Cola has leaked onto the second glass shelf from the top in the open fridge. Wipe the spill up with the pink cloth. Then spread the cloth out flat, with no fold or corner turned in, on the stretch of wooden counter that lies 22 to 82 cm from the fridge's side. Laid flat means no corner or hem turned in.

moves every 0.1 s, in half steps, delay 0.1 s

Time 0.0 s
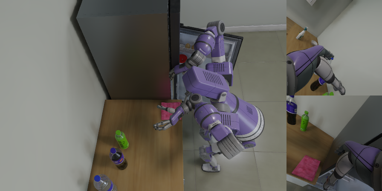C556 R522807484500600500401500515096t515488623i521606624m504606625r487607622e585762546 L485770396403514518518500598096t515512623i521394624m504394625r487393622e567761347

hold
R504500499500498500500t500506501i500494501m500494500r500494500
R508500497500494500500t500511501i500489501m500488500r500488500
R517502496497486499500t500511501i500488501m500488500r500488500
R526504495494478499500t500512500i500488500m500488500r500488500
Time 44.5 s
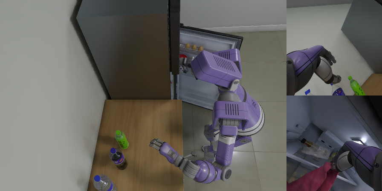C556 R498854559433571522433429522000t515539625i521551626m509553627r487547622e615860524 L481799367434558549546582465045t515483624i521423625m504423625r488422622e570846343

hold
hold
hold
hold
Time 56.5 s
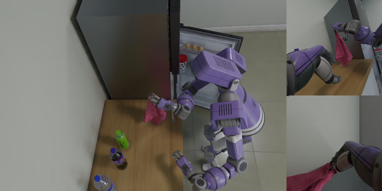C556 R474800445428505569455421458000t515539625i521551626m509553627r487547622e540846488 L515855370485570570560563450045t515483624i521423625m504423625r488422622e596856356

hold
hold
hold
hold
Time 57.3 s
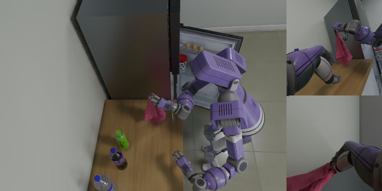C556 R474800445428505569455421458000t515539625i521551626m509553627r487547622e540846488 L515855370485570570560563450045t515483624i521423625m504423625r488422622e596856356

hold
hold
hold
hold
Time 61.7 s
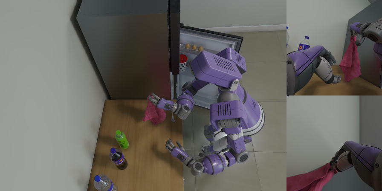C556 R474800445428505569455421458000t515539625i521551626m509553627r487547622e540846488 L505856396474539588582558499045t515483624i521423625m504423625r488422622e604862373

L479508559530478483500e527492509
L480508561530478483500e523494506
L478506562531478485500e516496506
L477506560529478486500e509498506
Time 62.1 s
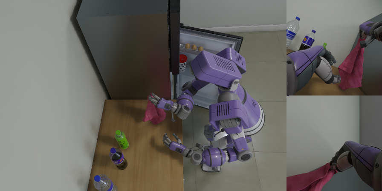C556 R474800445428505569454422458000t515539625i521551626m509553627r487547622e540846488 L500857408464523590586546523045t515483624i521423625m504423625r488422622e610860375

L477506560531478485500e502502506
L479506559530480483500e496504512
L481506555526482485500e495510525
L483504547521484489500
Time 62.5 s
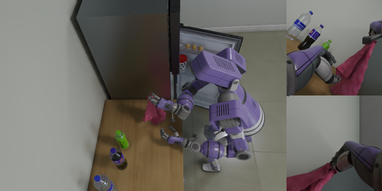C556 R474799445428505569455421458000t515539625i521551626m509553627r487547622e540846488 L494858420453508588585529543045t515483624i521423625m504423625r488422622e610861376

L489506534515488490500
L493500522510492493500
L497500509
hold
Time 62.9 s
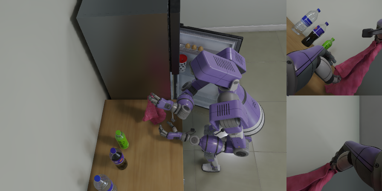C556 R474800445428505569455421458000t515539625i521551626m509553627r487547622e540846488 L492858427446502584583519553045t515483624i521423625m504423625r488422622e610862382

L500500500500500500500
L500500500
hold
hold
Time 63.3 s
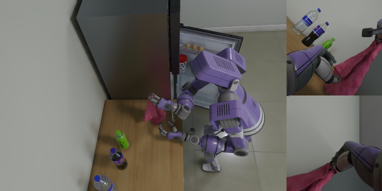C556 R474800445428505569455421458000t515539625i521551626m509553627r487547622e540846488 L492858427446502584583519553045t515483624i521423625m504423625r488422622e609863383

L494500509497496499500t500502500i500499500m500499500r500499500
L487502520496492501500
L480502535489488502500
L473502546486486500500
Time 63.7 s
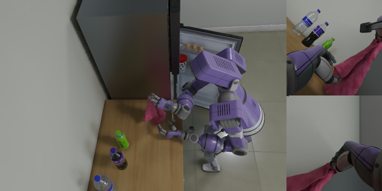C556 R474800445428505569455422458000t515539625i521551626m509553627r487547622e540846488 L490858429443504582581520555047t515484624i521422625m504422625r488421622e608863384

L467502552484484501500
L469506551484482501500e454514518
L470504549488486500500e453514516
L472504542493492500500e450510504
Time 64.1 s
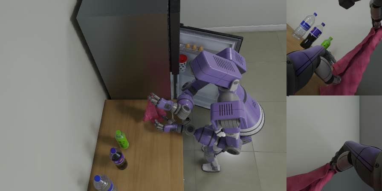C556 R474799445428505569455421458000t515539625i521551626m509553627r487547622e540846488 L483859440433512574574527562048t515485624i521422625m504422625r488421622e600866387

L473506532496496501500e453508497
L476504525e454504492
L482506519e463504491
L490504514e474502493
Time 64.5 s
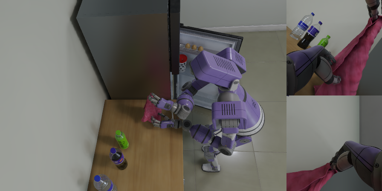C556 R474800445428505569454421458000t515539625i521551626m509553627r487547622e540846488 L477860446431514571572529563048t515485624i521422625m504422625r488421622e590868387

L494502506
hold
hold
hold
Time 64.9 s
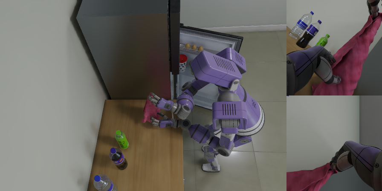C556 R474800445428505569455421458000t515539625i521551626m509553627r487547622e540846488 L476861447431514572572529563048t515485624i521422625m504422625r488421622e587868386

hold
hold
hold
hold
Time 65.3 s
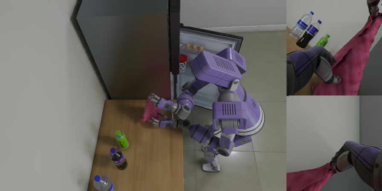C556 R474800445428505569455421458000t515539625i521551626m509553627r487547622e540846488 L476861447432514572572529563048t515485624i521422625m504422625r488421622e587868386

hold
hold
hold
hold
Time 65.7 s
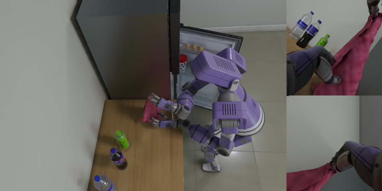C556 R474800445428505569455421458000t515539625i521551626m509553627r487547622e540846488 L476861447432514572572529563048t515485624i521422625m504422625r488421622e587868386

hold
hold
hold
hold
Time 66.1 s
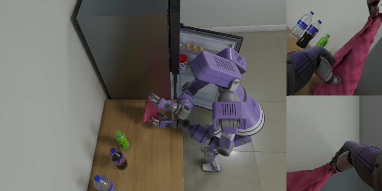C556 R474800445428505569455421458000t515539625i521551626m509553627r487547622e540846488 L476861447432514572572529563048t515485624i521422625m504422625r488421622e587868386

hold
hold
hold
hold
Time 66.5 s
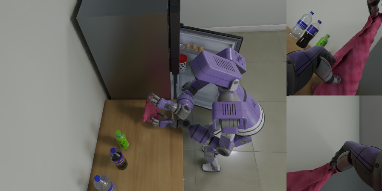C556 R474800445428505569455421458000t515539625i521551626m509553627r487547622e540846488 L476861447432514572572529563048t515485624i521422625m504422625r488421622e587868386

hold
hold
hold
Lt500495500i500505500m500505500r500505500
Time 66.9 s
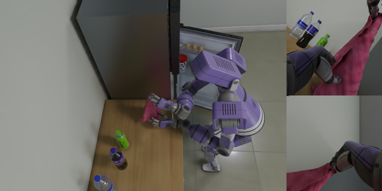C556 R474800445428505569455421458000t515539625i521551626m509553627r487547622e540846488 L476861447432514572572529563048t515485624i521422625m504422625r488421622e587868386

Le493498490
Lt500495500i500505500m500505500r500505500
L499500498t500496500i500505500m500505500r500505500
Lt500496500i500505500m500505500r500505500
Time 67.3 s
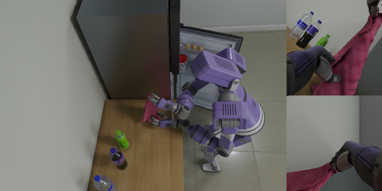C556 R474800445428505569455421458000t515539625i521551626m509553627r487547622e540846488 L476861447431514572572529563037t515480624i521428625m504427625r488427622e586868385

Lt500496500i500505500m500505500r500505500
Lt500496500i500505500m500505500r500505500
Lt500496500i500505500m500505500r500505500
Lt500496500i500506500m500505500r500505500
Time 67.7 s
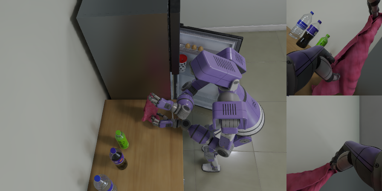C556 R474800445428505569454422458000t515539625i521551626m509553627r487547622e540846488 L476861447432514572572529563026t515475624i521434626m504434625r488433622e586868385

Lt500496500i500506500m500505500r500505500
Lt500495500i500506500m500505500r500505500
Lt500495500i500506500m500505500r500505500
Lt500495500i500506500m500505500r500505500
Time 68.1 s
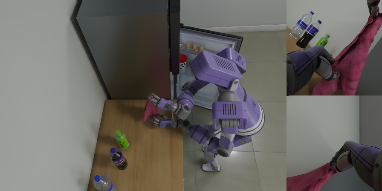C556 R474800445428505569455421458000t515539625i521551626m509553627r487547622e540846488 L476861447432514572572529563014t515470624i521441626m504440625r488440622e586868385

Lt500495500i500506500m500505500r500505500
Lt500495500i500507500m500505500r500505500
Lt500495500i500507499m500506500r500505500
Lt500494500i500506498m500506500r500506500
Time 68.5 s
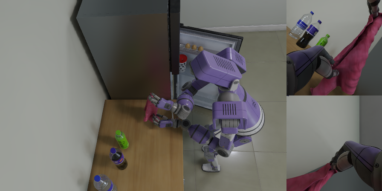C556 R474800445428505569455421458000t515539625i521551626m509553627r487547622e540846488 L476861447432514572572529563003t515465625i521448626m504447626r488446622e586868385

Lt500493499m500506499r500506500
Lt500491497i499506498m500503498
Lt502474490i498516494m501507496
Lt505461480i497525488m501511493
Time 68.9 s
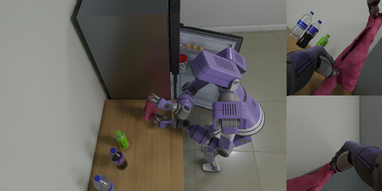C556 R474800445428505569455421458000t515539625i521551626m509553627r487547622e540846488 L476861447432514572572529563000t515464625i521449626m504450626r488453622e586868385

Lt506455474i496528485m501513492
Le494500494
L499500498
L496498498e488498486
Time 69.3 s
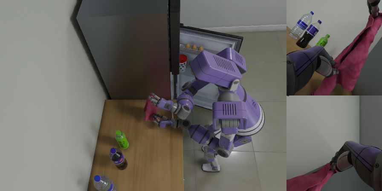C556 R474800445428505569454422458000t515539625i521551626m509553627r487547622e540846488 L476861447432514572572529563000t515463625i521449626m504451625r488453622e586868384

L496498498e490498488
L498500497
L498500497
hold
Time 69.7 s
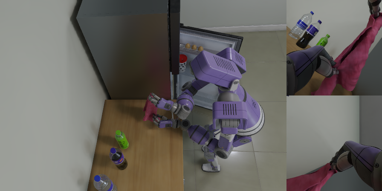C556 R474800445428505569454421458000t515539625i521551626m509553627r487547622e540846488 L476860446431514572572529563000t515463625i521449626m504451625r488453622e584868382

L496500498
L496500498
L498500497
L498498497
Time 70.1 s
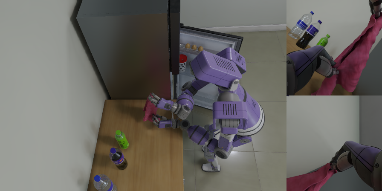C556 R474800445428505569455421458000t515539625i521551626m509553627r487547622e540846488 L475860446432514572572529563000t515463625i521449626m504451625r488453622e584868382

L498498497
L495498496
hold
L498500497
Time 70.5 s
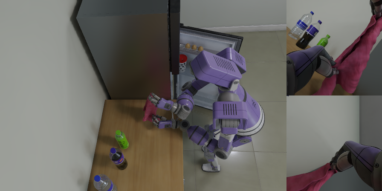C556 R474800445428505569455421458000t515539625i521551626m509553627r487547622e540846488 L474860445432514572572529563000t515463625i521449626m504451625r488453622e583867381

L498500497
L498500497
hold
L499500498
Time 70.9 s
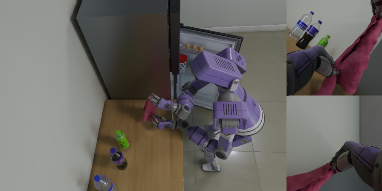C556 R474800445428505569455421458000t515539625i521551626m509553627r487547622e540846488 L474860445432514572572529563000t515463625i521449626m504451625r488453622e583867381

hold
hold
hold
R498500497496498501500e495494503 L497498488497500499500
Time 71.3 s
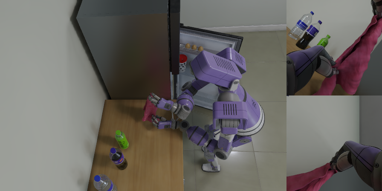C556 R474800445428505569455421458000t515539625i521551626m509553627r487547622e540846488 L474860444432514572572529563000t515463625i521449626m504451625r488453622e583867381

R497500495493494500500e490490507 L495496470494502502500
R493502490490488499500e484484513 L490492444486504504500
R491502487484484498500e481480515 L487490422480506506500
R486502483481480496500e479476516 L482484404475506509500
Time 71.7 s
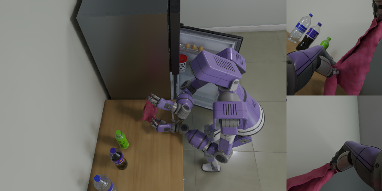C556 R473800443424509564457419460000t515539625i521551626m509553627r487547622e539844489 L472859436433518572572535560000t515463625i521449626m504451625r488453622e582866375

R485502481478478495500e480478518 L481484395473506510500
R486504483479478497500e483480518 L483486401475506509500
R490502485482480498500e490488514 L485486412477506508500
R493502490486486497500 L489488436483504507500
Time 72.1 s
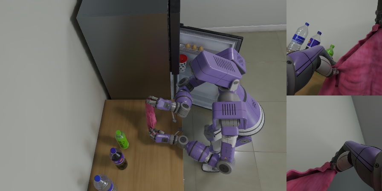C556 R470801439415520549460415466000t515539625i521551626m509553627r487547622e535839493 L469856416434526571572549549000t515463625i521449626m504451625r488453622e581857356

R494502494492490498500 L491494458488502503500
L496498479
L498500494498500501500
R500500500
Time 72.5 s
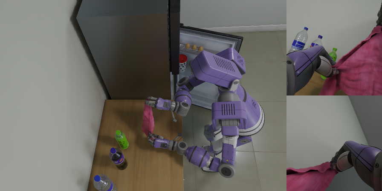C556 R469802438413523543461414468000t515539625i521551626m509553627r487547622e534839494 L468855408435530570572554543000t515462625i521449626m504451625r488453622e581853349

L500500500
hold
hold
hold
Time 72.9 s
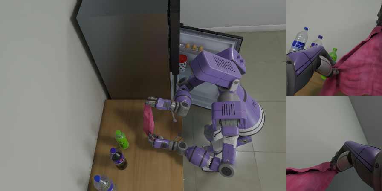C556 R469802438413523543461414468000t515539625i521551626m509553627r487547622e534839494 L468855408435530570572554544000t515462625i521449626m504451625r488453622e582854350

hold
hold
hold
hold
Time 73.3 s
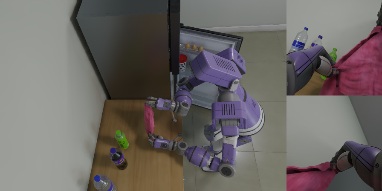C556 R469802438413523543461414468000t515539625i521551626m509553627r487547622e534839494 L468855408435530570572554544000t515462625i521449626m504451625r488453622e582854350

hold
hold
hold
hold
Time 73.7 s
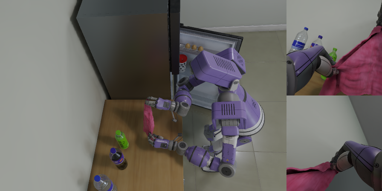C556 R469802438413523543461414468000t515539625i521551626m509553627r487547622e534839494 L468855408435530570572554544000t515462625i521449626m504451625r488453622e582854350

hold
hold
hold
hold
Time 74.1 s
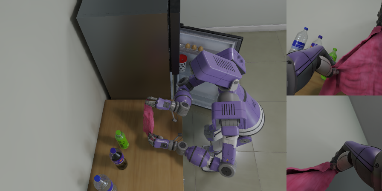C556 R469802438413523543461414468000t515539625i521551626m509553627r487547622e534839494 L468855408435530570572554544000t515462625i521449626m504451625r488453622e582854350

hold
hold
hold
hold
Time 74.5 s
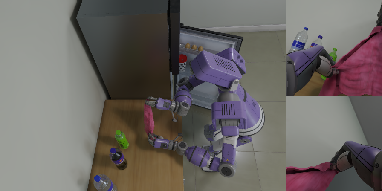C556 R469802438413523543461414468000t515539625i521551626m509553627r487547622e534839494 L468855408435530570572554544000t515462625i521449626m504451625r488453622e582854350

hold
hold
hold
hold
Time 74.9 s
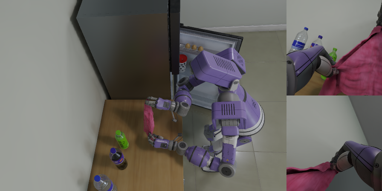C556 R469802438413523543461414468000t515539625i521551626m509553627r487547622e534839494 L468855408435530570572554544000t515462625i521449626m504451625r488453622e582854350

hold
hold
hold
hold
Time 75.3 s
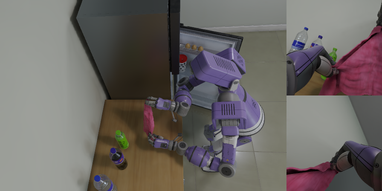C556 R469802438413523543461414468000t515539625i521551626m509553627r487547622e534839494 L468855408435530570572554544000t515462625i521449626m504451625r488453622e582854350

hold
hold
hold
R501500502503504501500 L502502513503500498500
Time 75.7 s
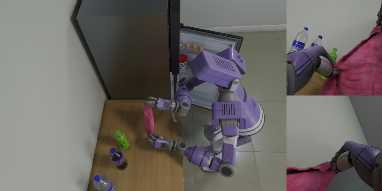C556 R469802438413523543461414468000t515539625i521551626m509553627r487547622e534839494 L468855408435530570572554544000t515462625i521449626m504451625r488453622e582854350

R505498504506508501500 L501506528508498497500
R508498509511512502500 L502508551514496496500
R512496514516516502500 L503512570522494493500
R512496518520520501500 L503512584525494491500
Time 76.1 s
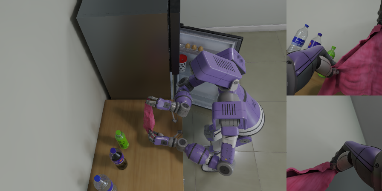C556 R470801439416519550460415466000t515539625i521551626m509553627r487547622e534839493 L468856415434526571572549549000t515462625i521449626m504451625r488453622e580855353

R512496518521522503500 L503514584525494491500
R511496517519522504500 L504514583523494492500
R512496514517520503500 L504514576522494493500t506458476m501512493e507534587
R509498511513514501500 L504508557517496493500t504469484i498518491m501505496r499495500
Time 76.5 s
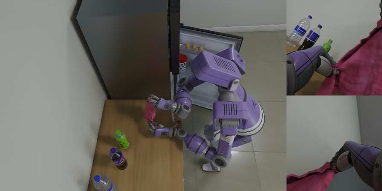C556 R473800444424509564456419460000t515539625i521551626m509553627r487547622e534838493 L468859433432518572572535560000t515462625i522449626m504451625r488453622e578863368

R505500508508508502500 L502506537511498495500t501492495i499499498m500492499r499485501
R502500503506504501500 L501502516t500509500i500486500m500487500r499483500
Lt500513501i501481501m499484501r501489499
Lt500515501i500485499m499487501r501492499
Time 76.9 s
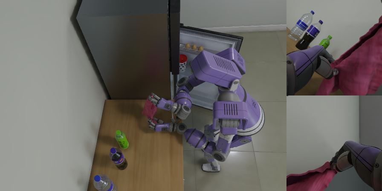C556 R474799445428505569455421458000t515539625i521551626m509553627r487547622e533838493 L469860440432514571572529563009t515465623i521440626m504441625r487438622e579867378

Lt500507500i500496499m500494500
Lt500501500m500499500
Li500502500
hold
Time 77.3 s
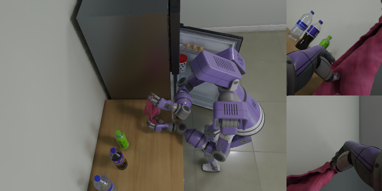C556 R474799445428505569455421458000t515539625i521551626m509553627r487547622e533838493 L469860440432514572572529563028t515475624i521432625m504432625r487432621e579867377

hold
hold
hold
hold
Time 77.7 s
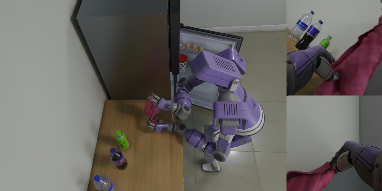C556 R474799445427505569455421458000t515539625i521551626m509553627r487547622e533838493 L469860439432514572572529563027t515474624i521432625m504432625r487432621e579867377

hold
hold
hold
hold
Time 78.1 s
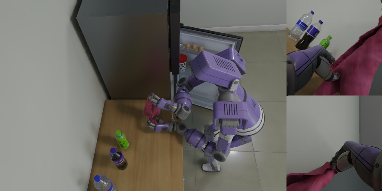C556 R474799445427505569455421458000t515539625i521551626m509553627r487547622e533838493 L469860439432514572572529563027t515474624i521432625m504432625r487432621e579867377

hold
hold
hold
hold
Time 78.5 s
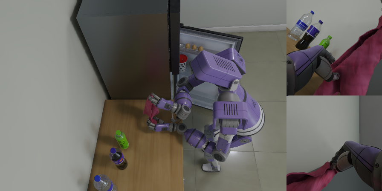C556 R474799445427505569455421458000t515539625i521551626m509553627r487547622e533838493 L469860439432514572572529563027t515474624i521432625m504432625r487432621e579867377

hold
hold
hold
hold
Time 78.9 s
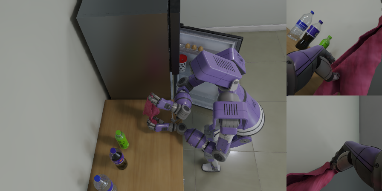C556 R474799445427505569455421458000t515539625i521551626m509553627r487547622e533838493 L469860439432514572572529563027t515474624i521432625m504432625r487432621e579867377

hold
hold
hold
hold
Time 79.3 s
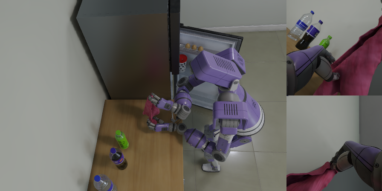C556 R474799445427505569455421458000t515539625i521551626m509553627r487547622e533838493 L469860439432514572572529563027t515474624i521432625m504432625r487432621e579867377

hold
hold
hold
hold
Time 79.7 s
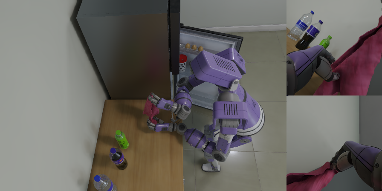C556 R474799445427505569455421458000t515539625i521551626m509553627r487547622e533838493 L469860439432514572572529563027t515474624i521432625m504432625r487432621e579867377

hold
hold
hold
hold
